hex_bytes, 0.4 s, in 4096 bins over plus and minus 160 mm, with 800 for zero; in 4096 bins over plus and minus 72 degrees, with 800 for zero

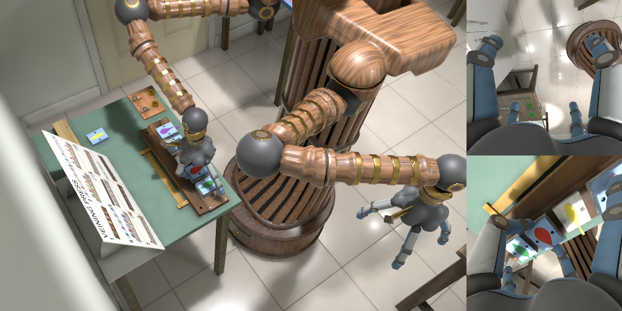R -62 1324 831, 0 100 0, 73 0 69, 66, tips 0 -42 179, 137 0 165, 0 43 179, -137 0 165. L 514 1039 483, 0 100 0, -95 0 32, 195, tips 0 110 179, 110 0 179, 0 -110 179, -110 0 179. Camera 1383, 5 83 56, 100 -6 0

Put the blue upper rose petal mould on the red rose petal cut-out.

8007FB830800800800BD8800800800800800800800800800800800800800800800800800800000800800800800800800800800800800800800
